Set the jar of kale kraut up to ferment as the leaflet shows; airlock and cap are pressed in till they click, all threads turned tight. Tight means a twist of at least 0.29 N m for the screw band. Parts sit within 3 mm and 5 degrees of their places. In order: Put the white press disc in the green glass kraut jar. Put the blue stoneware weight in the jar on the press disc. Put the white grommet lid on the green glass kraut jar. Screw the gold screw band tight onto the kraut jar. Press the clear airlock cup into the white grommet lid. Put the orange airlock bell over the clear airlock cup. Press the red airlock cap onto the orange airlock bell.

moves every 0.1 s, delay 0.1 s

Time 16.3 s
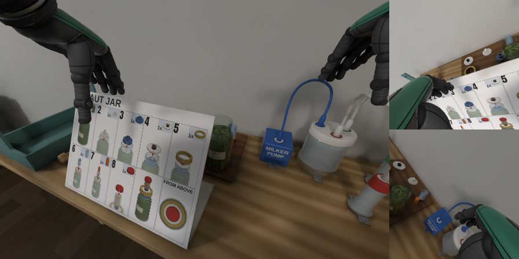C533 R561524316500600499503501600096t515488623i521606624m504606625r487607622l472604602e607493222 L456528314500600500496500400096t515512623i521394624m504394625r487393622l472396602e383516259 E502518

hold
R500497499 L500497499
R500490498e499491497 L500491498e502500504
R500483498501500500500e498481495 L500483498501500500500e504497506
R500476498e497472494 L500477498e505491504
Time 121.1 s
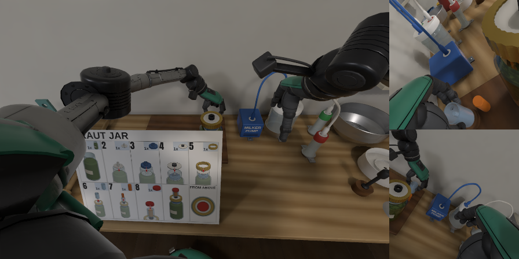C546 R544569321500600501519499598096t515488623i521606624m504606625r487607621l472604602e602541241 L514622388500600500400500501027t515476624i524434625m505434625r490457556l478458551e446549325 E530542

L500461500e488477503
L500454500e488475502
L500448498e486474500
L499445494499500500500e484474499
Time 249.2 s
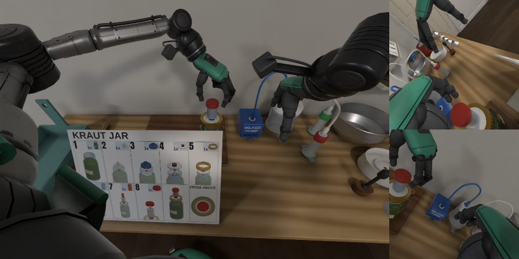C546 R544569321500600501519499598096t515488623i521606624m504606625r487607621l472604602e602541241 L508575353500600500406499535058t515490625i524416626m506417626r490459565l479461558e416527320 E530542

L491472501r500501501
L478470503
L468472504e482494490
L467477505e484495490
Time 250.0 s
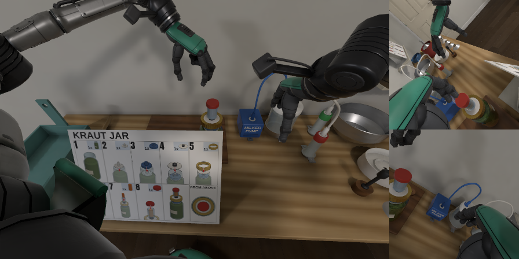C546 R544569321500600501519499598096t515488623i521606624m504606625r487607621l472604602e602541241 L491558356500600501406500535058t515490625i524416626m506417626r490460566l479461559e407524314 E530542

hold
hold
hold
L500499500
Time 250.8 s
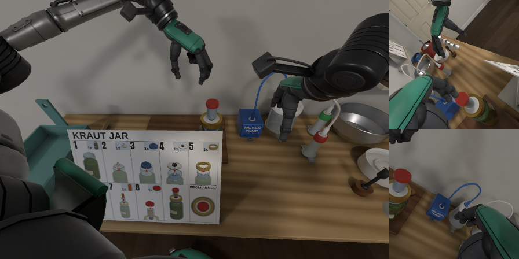C546 R544569321500600501519499598096t515488623i521606624m504606625r487607621l472604602e602541241 L491558356499600501406499535058t515490625i524416626m506417626r490460566l479461559e407524314 E530542

hold
hold
L500500500
hold
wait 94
done
